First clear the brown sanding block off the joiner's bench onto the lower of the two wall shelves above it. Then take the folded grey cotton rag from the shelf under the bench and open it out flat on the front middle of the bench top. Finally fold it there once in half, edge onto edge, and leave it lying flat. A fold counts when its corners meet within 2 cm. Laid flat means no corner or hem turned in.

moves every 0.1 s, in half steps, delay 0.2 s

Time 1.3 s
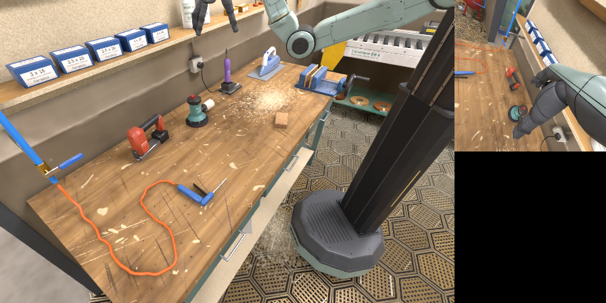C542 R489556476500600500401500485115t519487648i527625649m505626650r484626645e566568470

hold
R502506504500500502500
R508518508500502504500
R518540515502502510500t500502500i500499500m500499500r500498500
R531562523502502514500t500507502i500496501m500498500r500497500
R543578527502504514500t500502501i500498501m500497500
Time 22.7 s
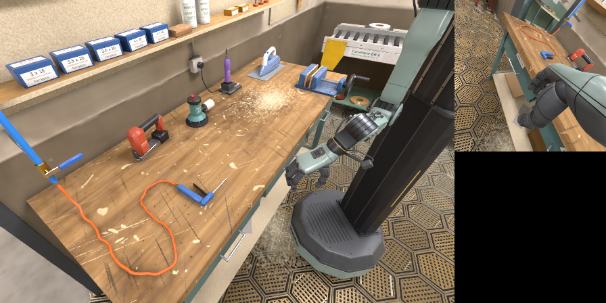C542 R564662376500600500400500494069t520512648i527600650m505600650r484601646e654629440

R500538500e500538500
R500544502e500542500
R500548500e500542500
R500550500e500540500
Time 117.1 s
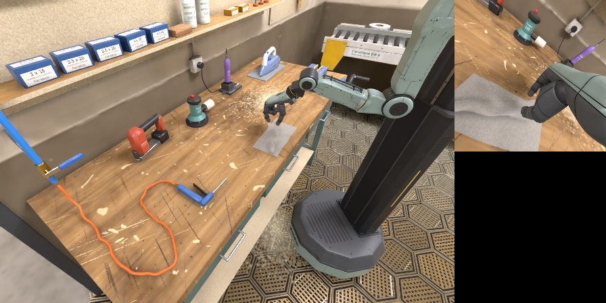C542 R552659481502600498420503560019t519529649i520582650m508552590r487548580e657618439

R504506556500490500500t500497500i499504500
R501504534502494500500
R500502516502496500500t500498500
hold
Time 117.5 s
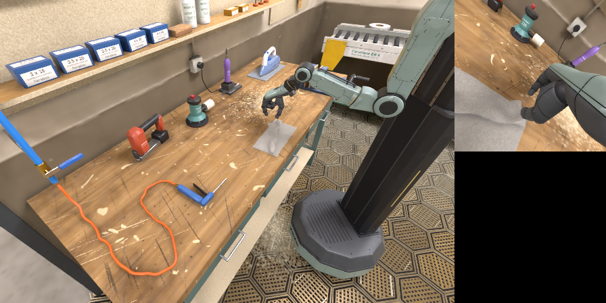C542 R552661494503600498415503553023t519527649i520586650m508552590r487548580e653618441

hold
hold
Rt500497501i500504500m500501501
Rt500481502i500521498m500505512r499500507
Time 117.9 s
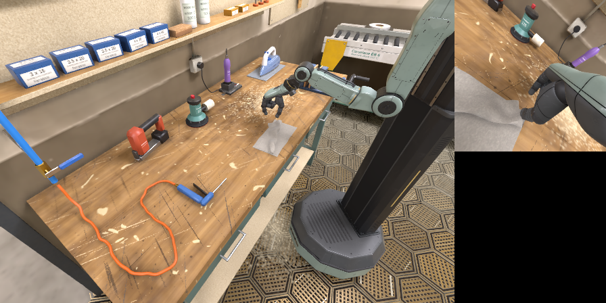C542 R552661494503600498415503552024t519526649i519587650m508552590r487548580e652618441

Rt500457496i500542491m498533539r498511531
Rt500443482i504551483m496570540r496554553
Rt501455479i508540482m498590521r498598535
Rt498474482i507523487m500564500r499585511
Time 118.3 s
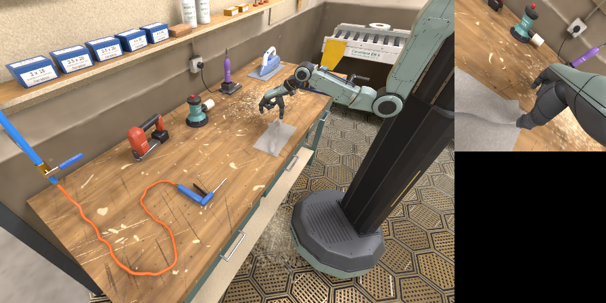C542 R552661494503600498415503552104t519484645i520629642m505586630r485563617e653618441

Rt500490491i504513491r500552488
Rt500495495m501513494r500519490
Rt501498497
R500500498500498500500r500503498
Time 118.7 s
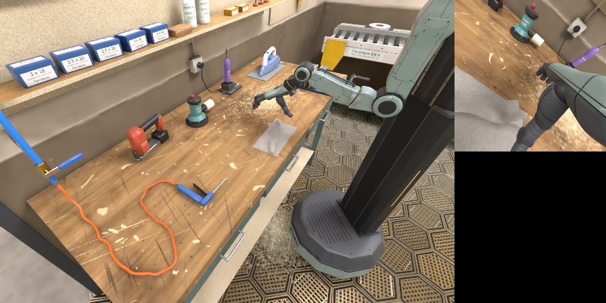C542 R552661494503600498415503552115t519457627i527654627m505651629r484653624e653618441

R500500496500494500500
R498502494500486500500
R496502490502478500500
R496502488502470500500
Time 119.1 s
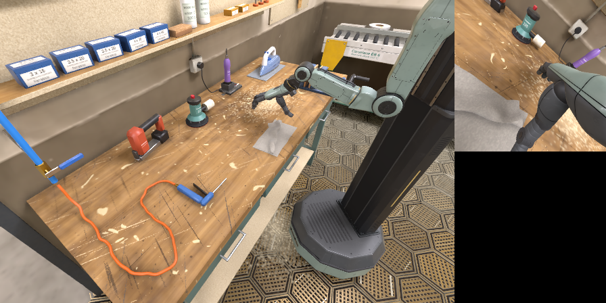C542 R552661493503600499411503545115t519457626i527655626m505656627r483656622e653618441

R494504486500466502500
R494504486500466502500
R494502486502464502500
R496504484502464502500
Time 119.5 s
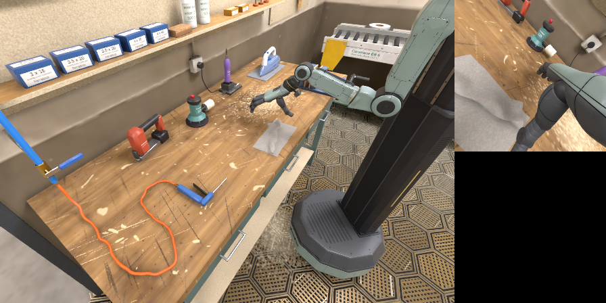C542 R551662491502600500403502525115t519457626i527655626m505656627r484656622e652618442

R496504484500466502500
R494504486500466500500
R494504486502464500500
R494504486500464502500
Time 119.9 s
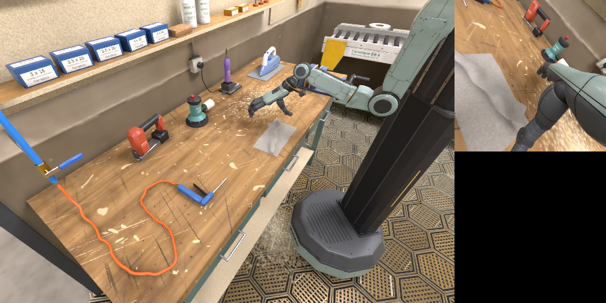C542 R549663487501600503400501493115t519457626i527655626m505656627r484656622e649617444

R496502486500466502500
R496502486502466500500
R494504486502464500500
R494504486500464502500
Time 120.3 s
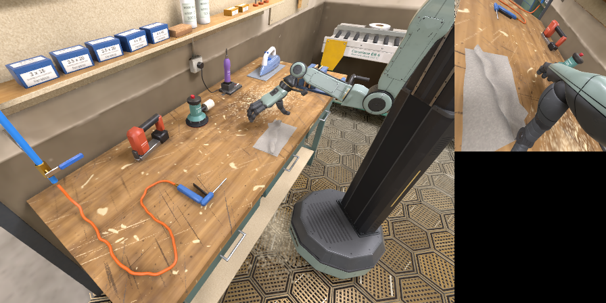C542 R548663484499600504405500470115t519457626i527655626m505656627r484656622e645617447

R494502486500466502500
R496504484500466500500
R494504484500464500500
R494504486500464500500
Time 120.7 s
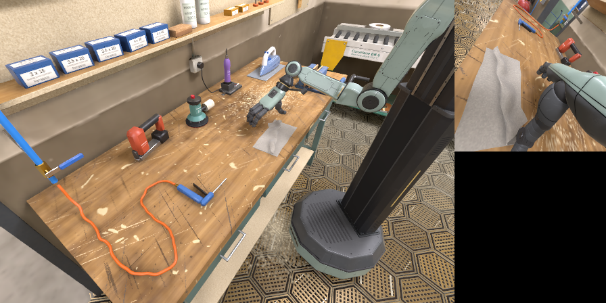C542 R547664481497600504419500442115t519457626i527655626m505656627r484656622e640616450

R494502486502466502500
R496510486502468502500
R496522488500472500500
R498530492500480500500
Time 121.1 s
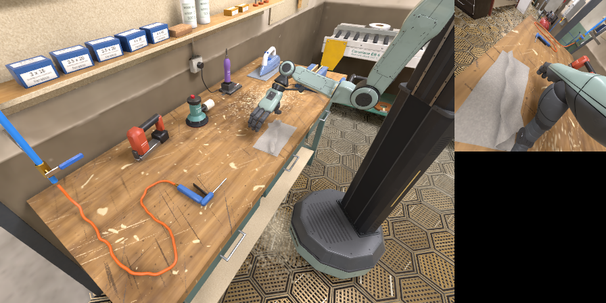C542 R545666478495600504436500423115t519457626i527655626m505656627r484656622e635615453

R498530496
R500522500500498500500
hold
hold
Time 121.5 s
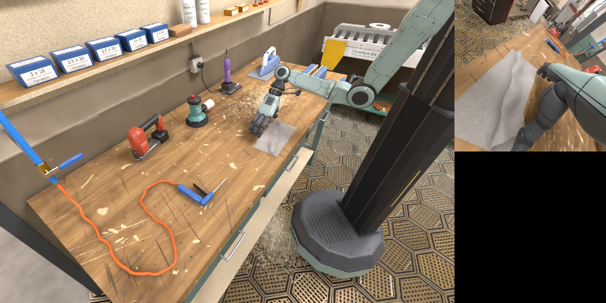C542 R545672477494600504442500419115t519457626i527655626m505656627r484656622e633614455

hold
hold
R500508500
R498514498
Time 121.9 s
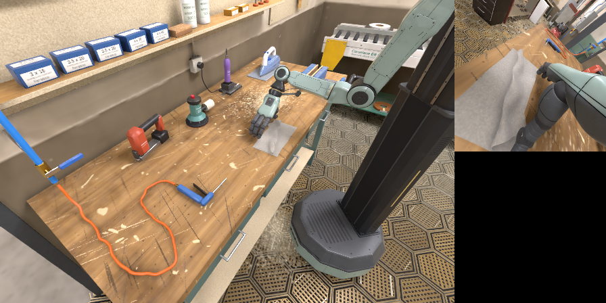C542 R545672477494600504442500419115t519457626i527655626m505656627r484656622e633614455

R498518498
R498520500
R500518500
R500512500
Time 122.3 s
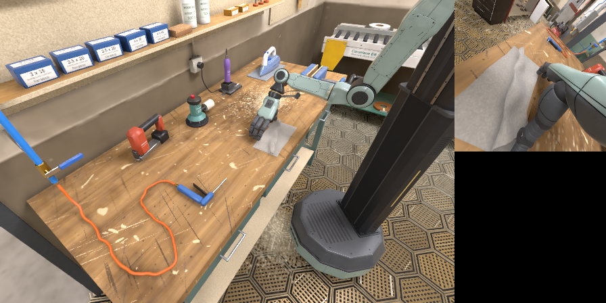C542 R545676477494600504442500419115t519457626i527655626m505656627r484656622e633614455

hold
Rt501500500
hold
hold
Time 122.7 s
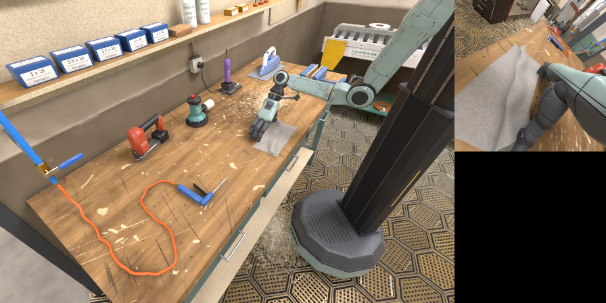C542 R544677477494600505442501419115t519456626i527655626m505656627r484656622e632614455

R510504494t501500500
R522504485498502500500
R533504477498504500500
R541504471500504500500i500499501
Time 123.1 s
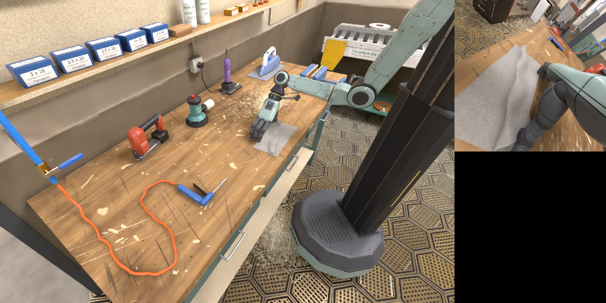C542 R546677476495600505441501419115t519456625i527656625m505656627r484656622e635615453

R549504465500504500500
R553504460
R555504460498502500500t502500500
R557504460498504500500i501498501
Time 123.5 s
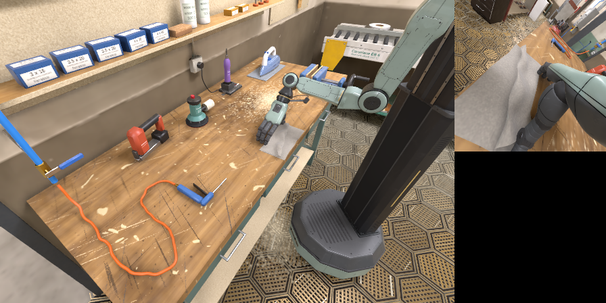C542 R556677469495600505439501421115t519456625i526656625m505656626r484656622e645617446

R557504460
R553504460500502500500i502499501
R545504467
R535504473498502500500
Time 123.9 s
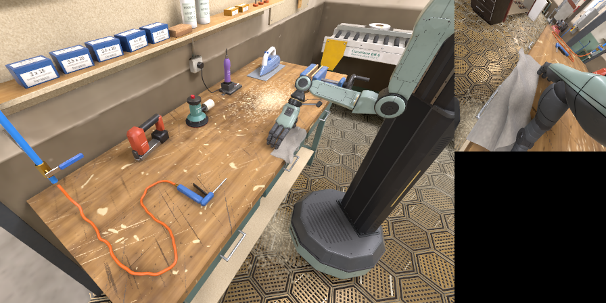C542 R569677459495600505437501422115t520456625i527656625m505656626r484656622e658617438

R527504479t501501501i501498502
R522504483
R514504490
hold
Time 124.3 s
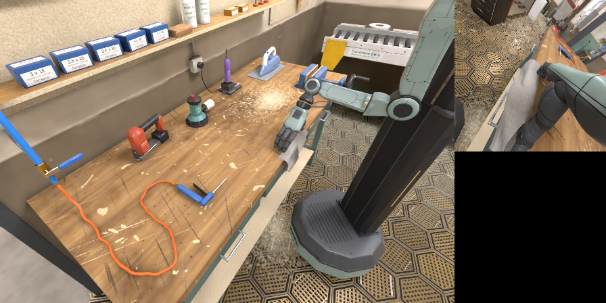C542 R574677456495600505437500423115t519456625i527656626m505656626r484656622e664617434

hold
hold
hold
hold
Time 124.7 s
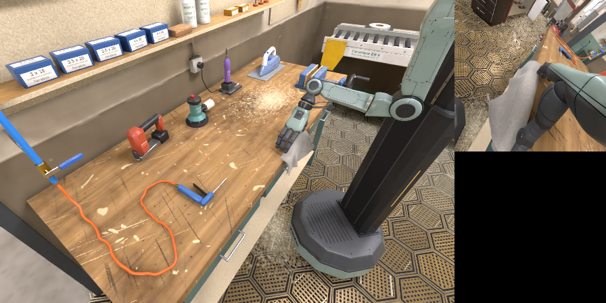C542 R574677455495600505437500423115t519456625i527656626m505656626r484656622e665617433

hold
Ri501498501
hold
hold
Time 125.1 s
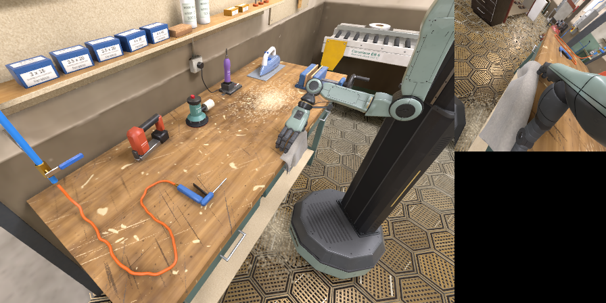C542 R574677455495600505437500423115t519456625i527655626m505656626r484656622e665617433

hold
hold
hold
hold
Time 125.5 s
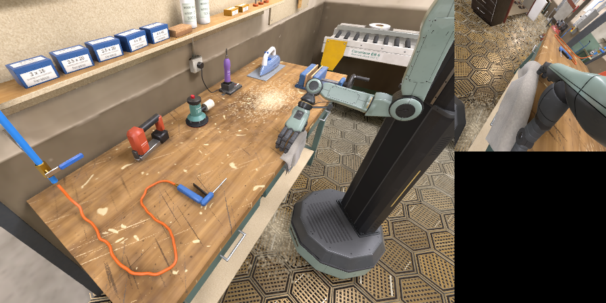C542 R574677455495600505437500423115t519456625i528655626m505656626r484656622e665617433

Ri500498501
hold
Rt501502501
hold
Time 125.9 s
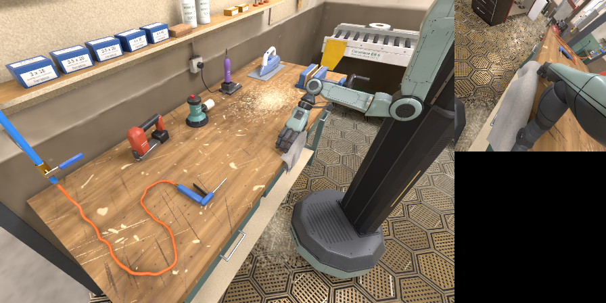C542 R574677455495600505437501423115t519456625i527655626m505656626r484656622e665617433

hold
hold
Ri500499502
hold
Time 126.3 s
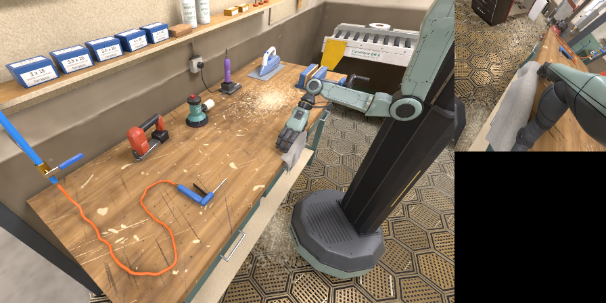C542 R574677455495600505437501423115t519456626i527655626m505656626r484656622e665617433

hold
hold
hold
hold
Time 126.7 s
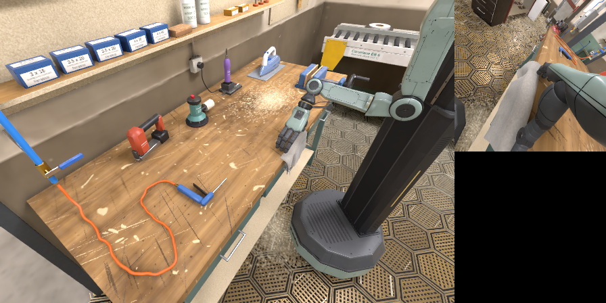C542 R574677455495600505437500423115t519456626i527655626m505656626r484656622e665617433

hold
R500506500
R492506504t502501501
R482506513i500498500
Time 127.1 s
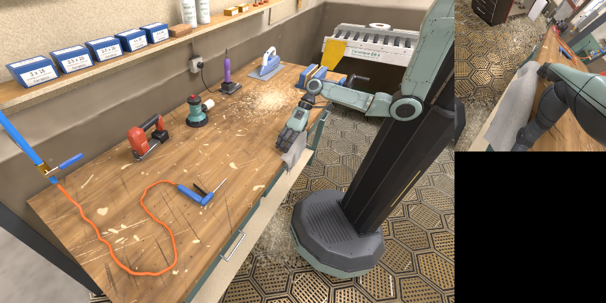C542 R574677455495600505437500423115t519456626i527655626m505656626r484656622e665617433

R471506521
R461506529t498501501
R453506533t497502501
R449504536
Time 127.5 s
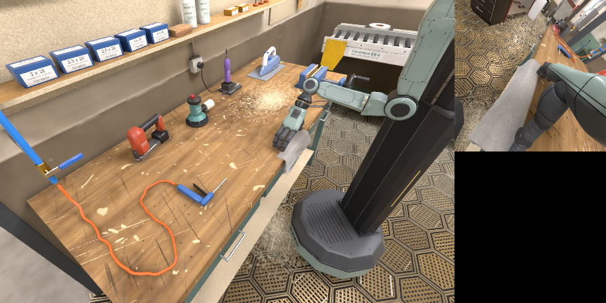C542 R569677459495600505437501423115t522455625i528655625m505656626r484656622e659617437

R447504538t497502501
R447504538
R447504538t498502501
R447504538i499499502
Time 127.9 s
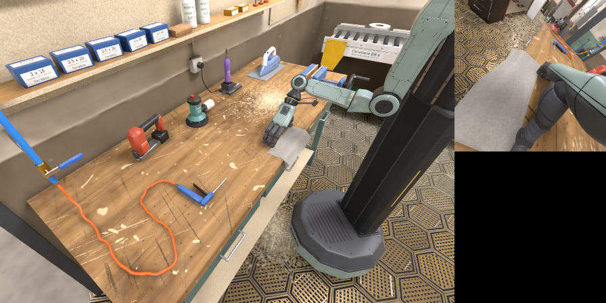C542 R558677467495600505437501423115t520456625i528655625m506656626r484656622e648617444

R447504538
R447504538i498499502
R447506538
R449506538
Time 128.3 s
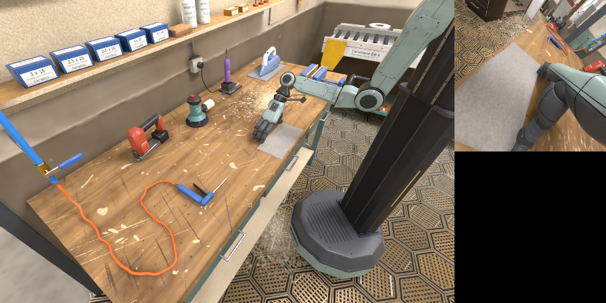C542 R547677476495600505437501423115t519456625i527656626m506656626r484656622e636615452

R455504533i499497501
R463504527
R471504521t500502501
R478504517i500498501
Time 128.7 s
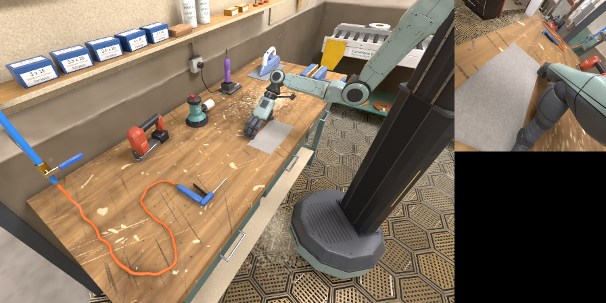C542 R538677483495600505437501423115t519456625i526655626m506656626r484656622e627612459

R486504508
Rt501501501
hold
Ri500499501
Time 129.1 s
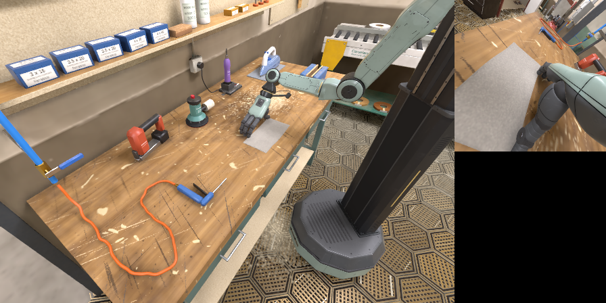C542 R535677485495600505437501423115t519457626i527654626m506656626r484656622e624611461

hold
Ri501500501
R500496502
R500484500
